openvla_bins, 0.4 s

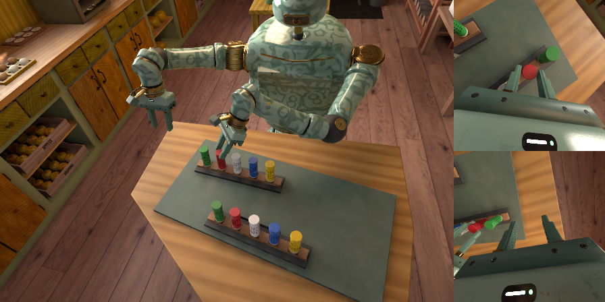R -217 -86 933, 5 78 63, -93 -20 32, 50. L -20 1 934, -38 73 56, -33 -68 66, 33. Base. Camera 808, -11 -67 -74

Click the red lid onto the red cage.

128 128 128 128 128 128 115 127 125 124 128 128 128 96 128 128 128
